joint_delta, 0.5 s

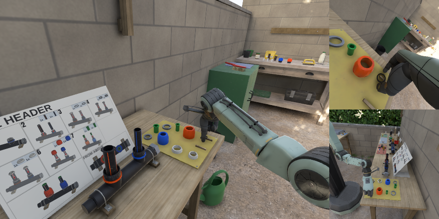R joints 19 17 85 -27 -77 49, 620 -265 21, 1 1 -100, 38 -92 0, 25, tips 19 25 148, 20 87 150, 8 52 89, -13 48 80. Torso joints 730. Base. Camera 287 359 475, 63 -65 -43, -71 -70 2

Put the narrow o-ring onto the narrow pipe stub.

R501499498501505498494t500505500i500497500m500500500r500500500 B500500500
